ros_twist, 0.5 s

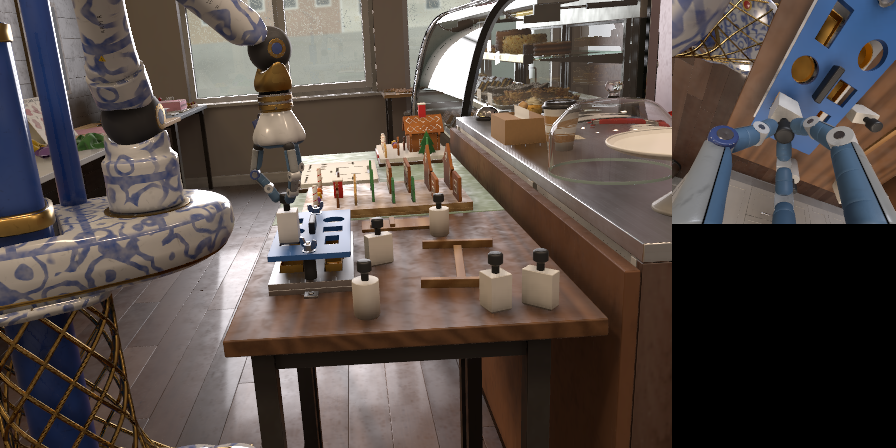R 270 -189 163, 1 0 -100, 88 -48 1, 16, tips 0 -16 146, 14 8 146, -14 8 146. Base. Camera -132 -1203 411, 42 86 -27, 89 -46 -7

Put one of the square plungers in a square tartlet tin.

twist: {linear: {x: 0.000, y: 0.000, z: -0.075}, angular: {x: 0.00, y: 0.00, z: 0.00}}
gripper: {position: 0.001}
thumb: {thumb_x: 0.000, thumb_y: 0.000, thumb_z: 0.000}
index: {index_x: 0.000, index_y: 0.000, index_z: 0.000}
middle: {middle_x: 0.000, middle_y: 0.000, middle_z: 0.000}
cmd_vel: {linear: {x: 0.000, y: 0.000}, angular: {z: 0.000}}
